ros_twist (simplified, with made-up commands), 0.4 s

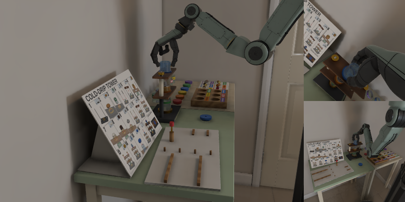R 498 -436 265, 2 -1 -100, 91 -42 2, 51, tips 20 21 149, 31 90 150, 8 90 150, -13 52 67. Base. Camera 1053 879 529, -33 -89 -30, -94 35 -1

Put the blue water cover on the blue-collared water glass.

twist: {linear: {x: 0.000, y: 0.000, z: 0.000}, angular: {x: 0.00, y: 0.00, z: 0.00}}
gripper: {position: 0.069}
thumb: {thumb_x: 0.000, thumb_y: -0.015, thumb_z: 0.000}
index: {index_x: 0.000, index_y: 0.020, index_z: 0.000}
middle: {middle_x: 0.000, middle_y: 0.020, middle_z: 0.000}
ring: {ring_x: 0.000, ring_y: -0.010, ring_z: 0.028}
cmd_vel: {linear: {x: 0.000, y: 0.000}, angular: {z: 0.000}}
